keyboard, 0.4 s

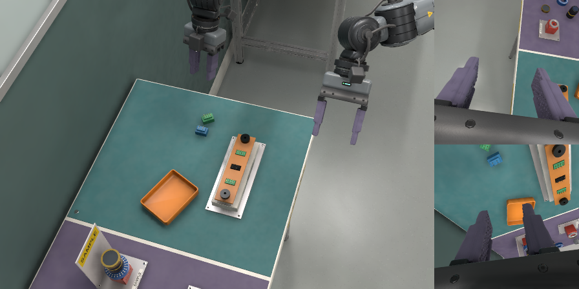R -120 1062 883, -14 93 -34, 84 -7 -53, 40. L 172 958 610, -24 67 -70, -95 0 33, 68. Base. Camera 1302, -7 85 53, 100 8 0

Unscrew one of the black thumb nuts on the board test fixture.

R> d17 f3 s16 k1 e42 l14 L> a1 r1 s2 k1 q1
